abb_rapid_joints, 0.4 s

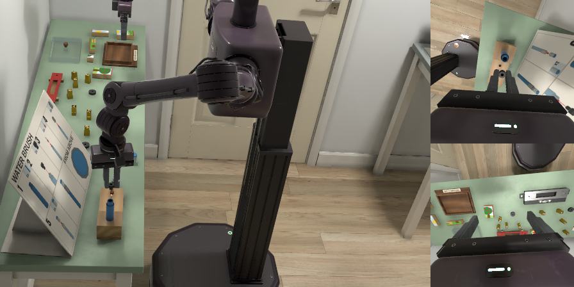R joints -9 127 5 112 -69 32 122, 405 -412 255, 0 0 -100, 0 100 0, 110. L joints -29 128 16 117 -58 21 59, 418 341 168, 0 0 -100, 98 18 0, 15. Torso joints 745. Base. Camera 385 1629 1298, -15 -79 -60, -99 9 12
T_ROB_R: MoveAbsJ [-8.9,127.5,5.1,111.7,-69.2,31.8,122.4], vmax, fine, tool0;
T_ROB_R: g_MoveTo 110.0;
T_ROB_L: MoveAbsJ [-29.0,128.2,15.8,117.1,-57.7,20.7,58.5], vmax, fine, tool0;
T_ROB_L: g_MoveTo 14.5;
Set_torso [745.0];
Set_base [0.0,0.0,0.0];

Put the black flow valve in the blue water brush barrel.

T_ROB_R: MoveAbsJ [-8.8,127.4,5.0,111.7,-69.2,31.8,122.4], vmax, fine, tool0;
T_ROB_L: MoveAbsJ [-27.1,126.6,12.4,115.0,-58.4,20.9,54.0], vmax, fine, tool0;
T_ROB_L: g_MoveTo 0.3;
Set_base [0.1,0.0,0.0];
